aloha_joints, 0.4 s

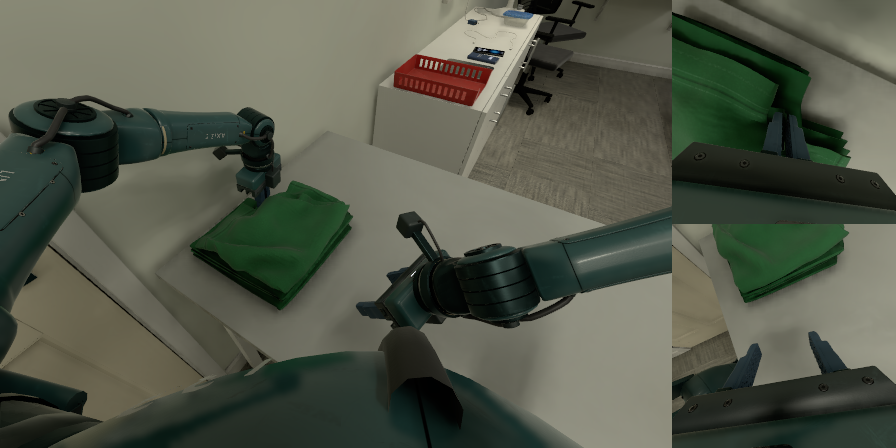R joints 101 29 -125 132 -140 42 -111, 350 -4 931, 31 48 -82, 84 -54 0, 67. L joints 83 30 -112 53 -85 69 -77, 589 303 844, 0 10 -99, 98 -19 -2, 7. Torso joints 430. Base. Head 12 48. Camera 106 16 1356, 65 14 -74, 21 -98 0
[1.457, 0.523, -1.949, 0.929, -1.483, 1.209, -1.343, 0.07, 1.766, 0.503, -2.178, 2.296, -2.441, 0.733, -1.931, 0.61, 0.430, 0.000, 0.000, 0.000, 0.209, 0.839]

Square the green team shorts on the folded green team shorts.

[1.468, 0.528, -1.944, 0.920, -1.480, 1.221, -1.364, 0.06, 1.767, 0.503, -2.178, 2.296, -2.441, 0.733, -1.932, 0.61, 0.430, 0.000, 0.000, 0.000, 0.210, 0.838]
